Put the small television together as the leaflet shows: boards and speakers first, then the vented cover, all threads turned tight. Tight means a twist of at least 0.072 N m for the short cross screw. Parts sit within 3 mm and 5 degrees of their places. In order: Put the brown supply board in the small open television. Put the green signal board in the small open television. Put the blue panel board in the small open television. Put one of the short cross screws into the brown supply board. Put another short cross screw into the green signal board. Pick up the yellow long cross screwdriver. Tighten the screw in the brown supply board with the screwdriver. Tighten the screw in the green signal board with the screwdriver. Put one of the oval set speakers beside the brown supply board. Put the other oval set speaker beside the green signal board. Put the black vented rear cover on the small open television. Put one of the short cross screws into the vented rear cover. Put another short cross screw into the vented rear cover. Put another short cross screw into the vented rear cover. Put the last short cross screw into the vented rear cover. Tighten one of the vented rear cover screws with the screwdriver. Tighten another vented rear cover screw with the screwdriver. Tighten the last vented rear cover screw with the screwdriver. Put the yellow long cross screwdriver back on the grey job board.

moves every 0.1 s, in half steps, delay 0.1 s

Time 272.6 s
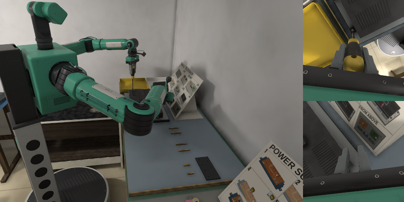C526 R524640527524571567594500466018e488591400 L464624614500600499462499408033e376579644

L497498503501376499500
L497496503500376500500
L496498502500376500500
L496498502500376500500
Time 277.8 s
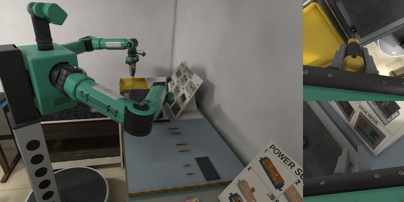C526 R524640527524571567594500466018e488592400 L464624614500600499462500408033e376577645

L497496503500374500500
L497496500500376500500
L496498502500376500500
L496498502500376500500
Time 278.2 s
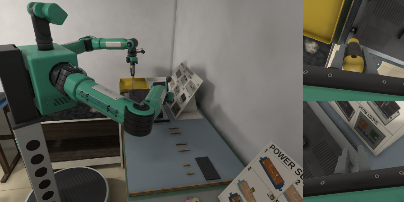C526 R524640527524571567594500466018e488592400 L464624615500600500548499413033e376577645

L496498502500376500500
L496498502500376500500
L496498502500376500500
L494498500500376500500e501490499
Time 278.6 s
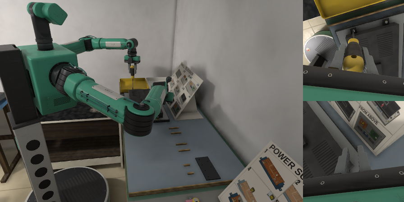C526 R524640527524571567594500466018e488592400 L463624615500600500599500483033e375577645

L494498500500384500500
L496498499500426500500
L497498500500470500500
L497498500
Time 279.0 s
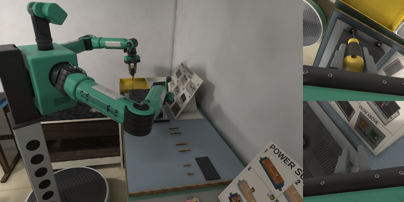C526 R524640527524571567594500466018e488592400 L463624615500600501588500547033e375575645

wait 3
L496498499
L496504499
L497510500499506499500
L497510500499532499500
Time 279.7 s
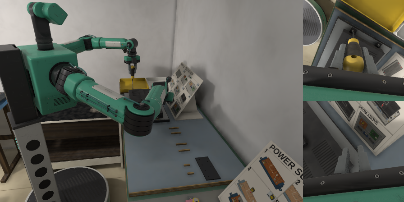C526 R524640527524571567594500466018e488592400 L463624615500600501587500548033e375575645

L497504500500564500500
L499502499501596501500
L499502499501616501500
L499502499500624500500
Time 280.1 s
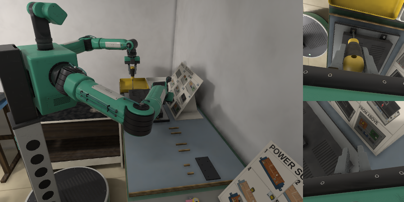C526 R524640527524571567594500466018e488592400 L463625615501600500600499509033e375576645

L497502500500624500500
L496502499500624500500
L497504497500626500500
L497504497499626501500
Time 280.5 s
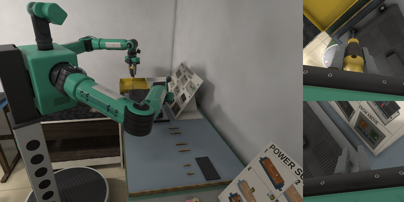C526 R524640527524571567594500466018e488592400 L464625615501600500570499429033e375577645

L496504499500626503500
L494504497500626503500e506498497
L494504497500626503500
L493504499500624503500
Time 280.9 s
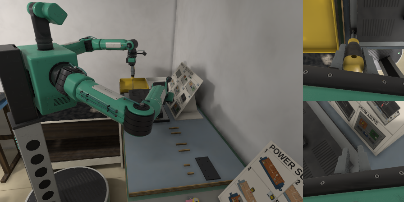C526 R524640526524571567594500466018e488592400 L464625614501600500487500401033e376578645

L493504499500626503500
L492504500500626503500
L492504500500626503500
L493504502500624503500
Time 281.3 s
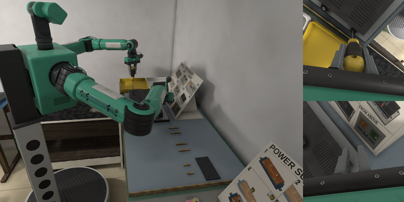C526 R524640526524571567594500466018e488592400 L464625614501600500414500448033e376578645

L493504502500624503500
L493504502503624503500
L493504502503626503500
L494504503501626501500
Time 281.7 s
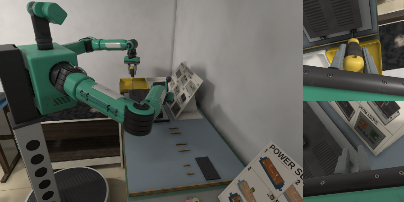C526 R524640526524571567594500466018e488592400 L463625614501600500406501534033e375579645

L494502503501618501500
L494496503501576501500
L496488502501526501500
L496488502501472501500
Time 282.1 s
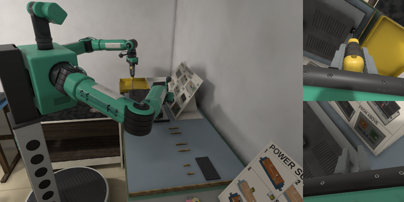C526 R524640527524571567594500466018e488592400 L463625614500600500456500590033e375579645

L496492499501434501500
L497496497500404500500e506494497
L499498499500388500500
L499498499500378500500
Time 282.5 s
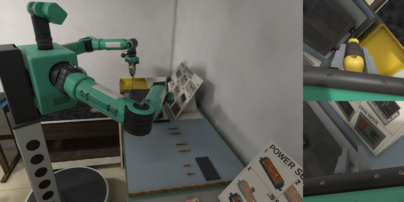C526 R524640527524571567594500466018e488591400 L463624614499600500424499565033e376578645

L499498499499376499500
L499498499499376499500
L497498500499378499500
L499498501500376500500e501494499
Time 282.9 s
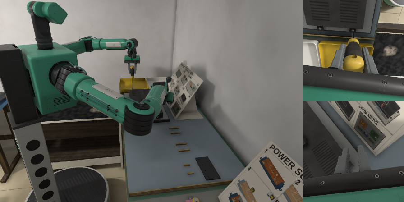C526 R524640527524571567594500466018e488591400 L463624614499600500402499482033e376578645

L499498501500376500500
L500498500500376500500
L499496501500376500500
L497496503500376500500
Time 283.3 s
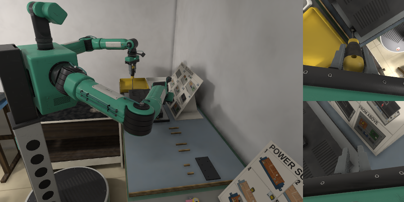C526 R524640527524571567594500466018e488592400 L463624614500600499452499412033e376577645

L497498503500376500500
L496498502500376500500
L497498500500376500500
L496498502500376500500e501490499
